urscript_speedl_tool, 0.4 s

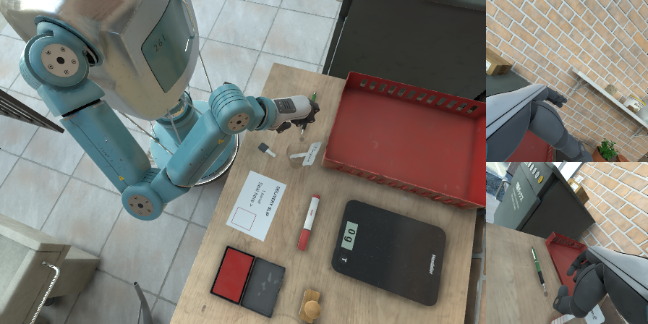R 77 597 300, 22 98 2, 93 -21 29, 13, tips 17 27 106, 18 67 107, 6 43 74. L 73 267 436, 1 15 -99, -100 5 0, 96, tips 15 12 123, 21 -106 124, 4 -106 125. Camera 679, -8 94 33, 100 9 0

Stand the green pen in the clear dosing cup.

speedl(in_tool([0.032, 0.030, 0.030, 0.06, 0.35, 0.59]), a=5) # right
rq_move(222) # right
set_thumb([0.000, 0.000, 0.000]) # right
set_index([0.000, 0.000, 0.000]) # right
set_middle([0.000, 0.000, 0.000]) # right
speedl(in_tool([0.000, 0.000, 0.000, 0.00, 0.00, 0.00]), a=5) # left
rq_move(0) # left
set_thumb([0.000, 0.000, 0.000]) # left
set_index([0.000, 0.000, 0.000]) # left
set_middle([0.000, 0.000, 0.000]) # left
